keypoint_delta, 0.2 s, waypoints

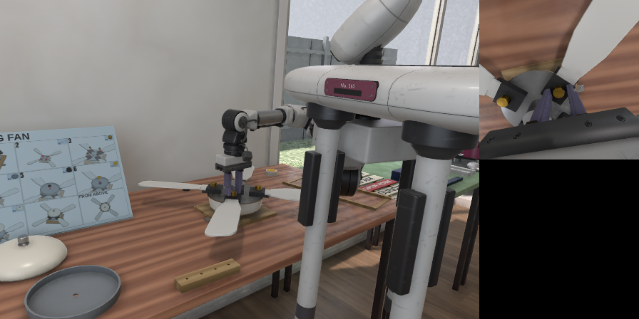R -6 382 1063, 0 100 0, -76 0 -65, 30. Base. Camera 490, 1 25 97, 100 -4 0

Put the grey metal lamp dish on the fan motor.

R490470490495500496505500504 B500500500
